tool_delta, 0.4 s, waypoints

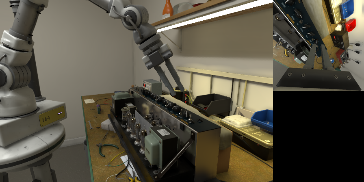R 121 116 495, 50 86 -3, 83 -49 -27, 18. Camera 404, -1 23 97, 100 3 0

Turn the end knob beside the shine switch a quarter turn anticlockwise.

R488507534518490491500
